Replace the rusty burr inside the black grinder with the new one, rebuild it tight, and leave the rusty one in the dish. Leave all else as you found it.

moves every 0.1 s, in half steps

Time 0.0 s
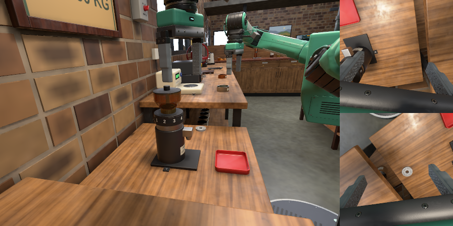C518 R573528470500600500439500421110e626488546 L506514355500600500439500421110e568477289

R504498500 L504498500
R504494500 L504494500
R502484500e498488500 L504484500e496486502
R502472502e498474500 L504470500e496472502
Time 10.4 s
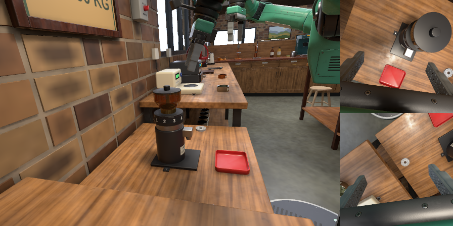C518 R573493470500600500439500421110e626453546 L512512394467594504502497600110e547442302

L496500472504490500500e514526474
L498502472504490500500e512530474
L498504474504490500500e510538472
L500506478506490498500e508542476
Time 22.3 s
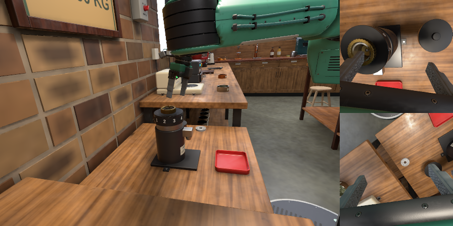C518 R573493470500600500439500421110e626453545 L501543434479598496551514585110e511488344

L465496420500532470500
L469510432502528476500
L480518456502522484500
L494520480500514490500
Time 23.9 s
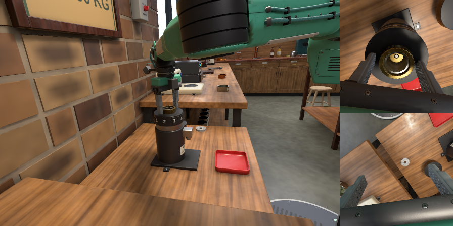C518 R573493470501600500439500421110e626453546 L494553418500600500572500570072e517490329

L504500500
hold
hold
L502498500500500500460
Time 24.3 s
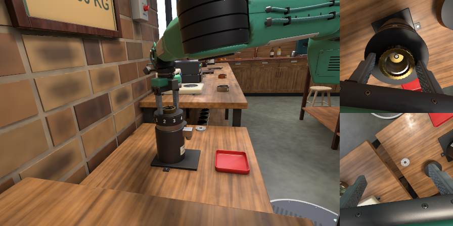C518 R573493470501600500439500421110e626453546 L494554418500600500572500570072e517490329

L502498500500500500460
L502496502500500500460
L502496500500500500490
L502496500500492500490
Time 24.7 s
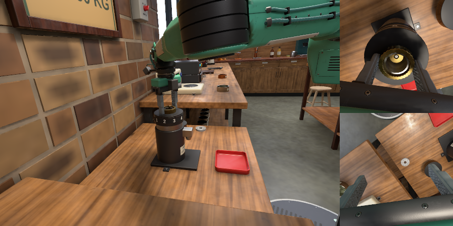C518 R573493470500600500439500421110e626453546 L494554418500600500572500570058e517490329

L502496500500452500490
L502496500500408500500
L502496500500386500500
L502496500500384500500e498500504
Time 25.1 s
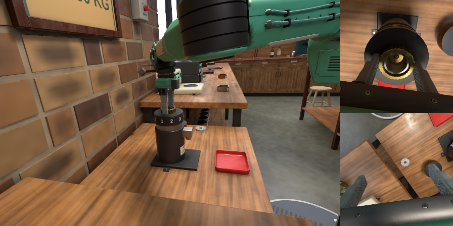C518 R573493470501600500439500421110e626453546 L494554418500600500523500597058e517491329

L502496500500388500500
L502496500500388500500
L502496498500388500500
L502496498500388500500e498498504
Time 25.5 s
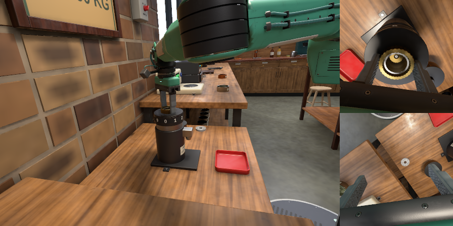C518 R573493470501600500439500421110e626453546 L494554418500600500441500581058e517491329

L502496498500388500500
L502496498500390500500
L502496498500388500500
L502496498502388500500e500500500
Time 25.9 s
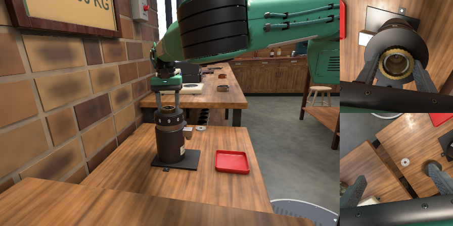C518 R573493470501600500439500421110e626453546 L494554418500600499400500509058e517492329

L504496498502388500500
L504496498500388500500
L504496498500388500500
L504496498500388500500e498500504
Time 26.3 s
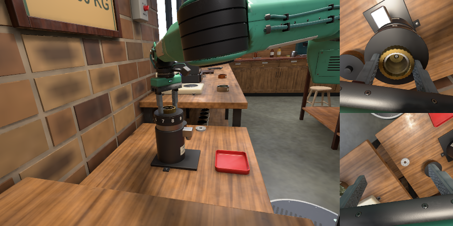C518 R573493470501600500439500421110e626453546 L493554418500600500429500430058e517492329

L504496498500390500500
L504496498500388500500
L506496498502388500500
L506496498502390500500e500500500
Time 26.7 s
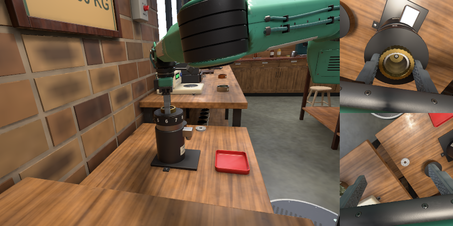C518 R573493470501600500439500421110e626453546 L493554418500600499507499400058e517493329

L506496500502390500500
L506496500502388500500
L504496500502388500500
L504496500502398500500e500502500
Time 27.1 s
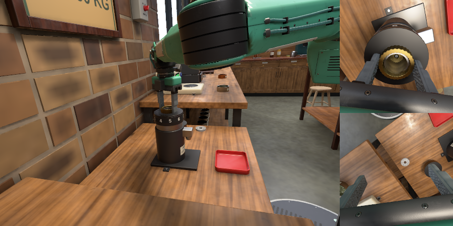C518 R573493470501600500439500421110e626453546 L494554418500600499580499440058e517494329

L504496500502436500500
hold
hold
hold
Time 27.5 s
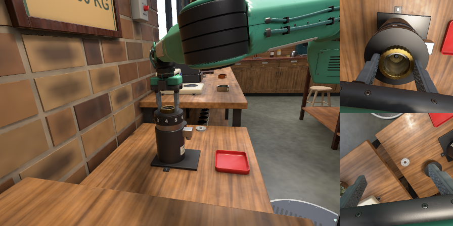C518 R573493470501600500439500421110e626453546 L494554418500600499593499464058e517494329

L504496500502500502512
hold
hold
L502498502500500500500
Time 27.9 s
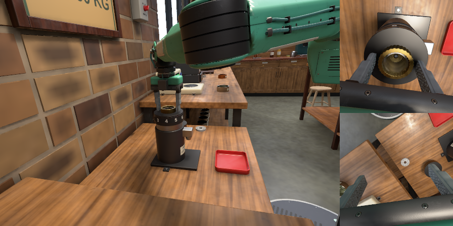C518 R573493470500600500439500421110e626453546 L494553418500600500593500464070e518493329

L502498502500526500500
L502498500500572500500
L504498500500600500500e498494502
L504498500500610500500
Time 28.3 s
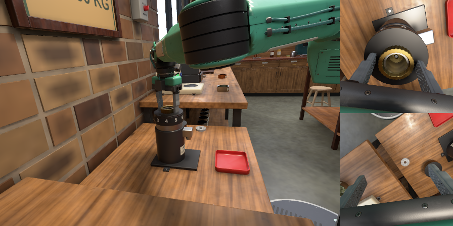C518 R573493470501600500439500421110e626453546 L494554418500600500568500426070e517493329

L504498500500610500500
L502498500500612500500
L502496500500612502500
L504498500500610502500e496492508
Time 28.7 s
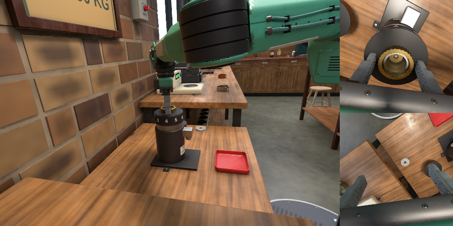C518 R573493470501600500439500421110e626453546 L494553418500600500489500401070e517493329

L504498500498612500500
L502496500498612500500
L502498502500612500500
L502498500500612500500
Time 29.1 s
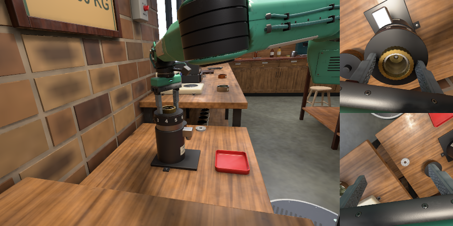C518 R573493470500600500439500421110e626453546 L494553418500600500418500443070e517492329

L504498500500612502500e498494504
L504498500500610502500
L502496500500610500500
L502496500500612500500
